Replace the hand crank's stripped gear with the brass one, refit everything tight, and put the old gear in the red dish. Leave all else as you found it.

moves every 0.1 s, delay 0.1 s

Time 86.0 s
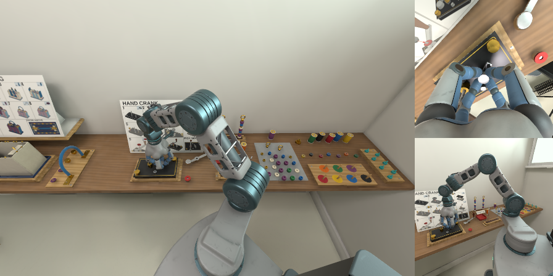C544 R443666378499600499523499403017t500482656i517500656m500518657r481500656e494563344 E457545

R500498500501479500500
hold
hold
hold
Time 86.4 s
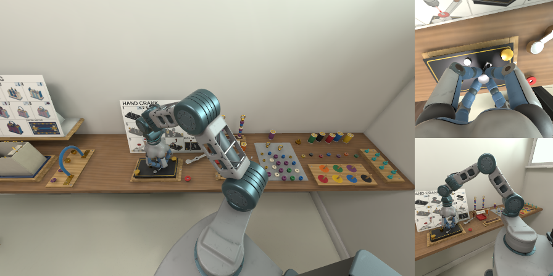C544 R443666378500600500558500419017t500482656i517500656m500518657r482500656e494563343 E457545

hold
R500497500
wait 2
Rt500515492i477500486m500476485r523500486
Rt500499500i499500500m500500501r499500500
Rt500498500i502500500m500502500r498500500
Rt500496500i504500500m500504500r496500500
Rt500494500i507500500m500508499r494500500
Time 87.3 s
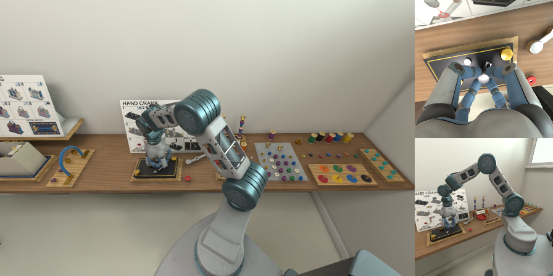C544 R443666378500600500558500418021t500479657i520500657m500520658r479500657e494563343 E457545

Rt500493501i508500500m500508499r493500500
Rt500496501i506500500m500505500r496500500
Ri502500500
R500496500
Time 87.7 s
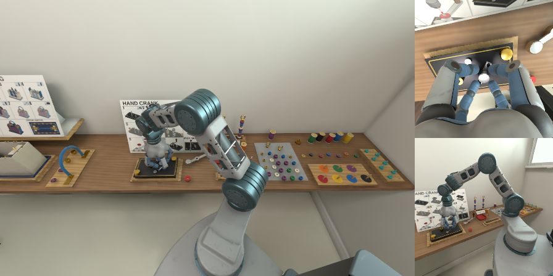C544 R443665378500600500558500418035t500473657i527500657m500527657r473500657e494563343 E457545

R500490500
R500488500500511500500
R500494500500532500500
R500499500500547500500
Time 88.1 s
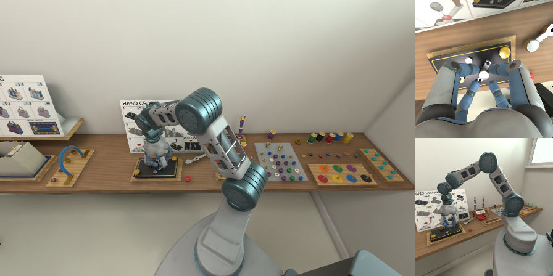C544 R443662378500600500553500415037t500472657i528500657m500528657r473500657e495561342 E457545

R500500500500552500500
R500499500500552500500
R500500500500552500500e502502499
R500501500499553500500
